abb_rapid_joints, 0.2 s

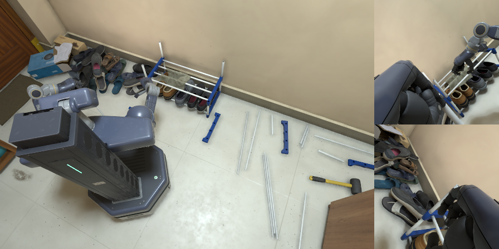R joints -32 19 51 106 20 -73 -39, 539 -198 373, 32 11 -94, 90 28 34, 18, tips 17 23 107, 17 70 108, 6 43 74, -10 41 66, -21 39 60. L joints 46 48 -29 112 90 -95 -20, 419 135 581, 13 -45 -89, -42 79 -46, 0, tips 21 -44 80, 18 -41 122, 6 -44 75, -10 -40 67, -22 -38 60. Torso joints 42. Base. Camera -473 -378 1586, 48 -4 -88, -18 -98 -5
T_ROB_R: MoveAbsJ [-32.0,18.9,51.1,106.3,20.3,-72.9,-38.9], vmax, fine, tool0;
T_ROB_R: g_MoveTo 18.4;
T_ROB_R: Set_thumb [17.0,23.5,106.6];
T_ROB_R: Set_index [16.9,70.4,108.0];
T_ROB_R: Set_middle [6.0,43.4,73.9];
T_ROB_R: Set_ring [-9.7,40.7,66.3];
T_ROB_R: Set_little [-21.1,39.1,59.6];
T_ROB_L: MoveAbsJ [46.3,48.3,-29.4,111.7,90.4,-94.7,-19.6], vmax, fine, tool0;
T_ROB_L: g_MoveTo 0.0;
T_ROB_L: Set_thumb [21.2,-43.7,80.4];
T_ROB_L: Set_index [18.3,-41.4,122.1];
T_ROB_L: Set_middle [6.2,-43.5,74.7];
T_ROB_L: Set_ring [-9.9,-40.1,66.6];
T_ROB_L: Set_little [-22.0,-38.4,60.0];
Set_torso [41.5];
Set_base [0.0,0.0,0.0];

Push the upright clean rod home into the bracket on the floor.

T_ROB_R: MoveAbsJ [-32.0,19.0,51.1,106.3,20.2,-73.0,-38.9], vmax, fine, tool0;
T_ROB_R: g_MoveTo 18.7;
T_ROB_R: Set_thumb [16.7,24.3,106.8];
T_ROB_R: Set_index [16.9,70.3,108.0];
T_ROB_R: Set_middle [6.0,43.7,73.3];
T_ROB_R: Set_ring [-9.8,40.7,65.8];
T_ROB_R: Set_little [-20.9,39.0,59.6];
T_ROB_L: MoveAbsJ [46.2,48.1,-30.0,111.4,89.7,-95.3,-19.8], vmax, fine, tool0;
T_ROB_L: Set_thumb [21.3,-43.9,80.1];
T_ROB_L: Set_index [24.8,-26.0,113.6];
T_ROB_L: Set_middle [6.2,-43.5,74.6];
T_ROB_L: Set_ring [-10.0,-39.5,66.5];
T_ROB_L: Set_little [-22.0,-38.4,60.7];
